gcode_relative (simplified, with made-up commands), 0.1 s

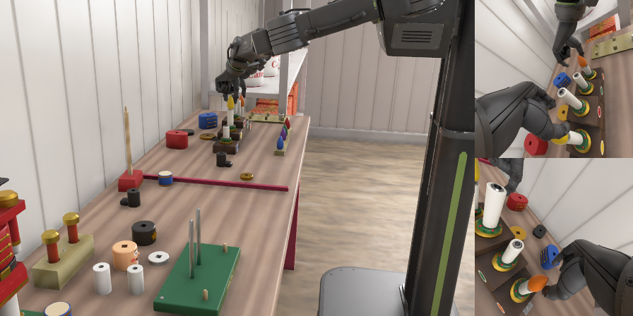R 589 -335 113, -1 0 -100, 97 26 -1, 25, tips 8 13 104, 12 65 106, 5 37 62, -8 34 55, -18 33 50. L 571 -162 153, 0 0 -100, -70 71 0, 24, tips 17 -15 104, 13 -65 106, 5 -37 62, -8 -34 55, -18 -33 50. Base. Camera 248 1356 507, 18 -92 -34, -98 -19 1

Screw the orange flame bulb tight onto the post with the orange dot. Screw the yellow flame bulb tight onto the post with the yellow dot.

T1 G91 G1 X-3.4 Y3.9 Z-0.5 A0.0 B0.0 C3.6 S26.2
T1 M100 (thumb) 1.6 1.1 0.5
T2 G91 G1 X2.1 Y5.2 Z-0.1 A-0.1 B0.0 C3.7 S27.2
T2 M100 (thumb) -3.3 -0.6 0.1
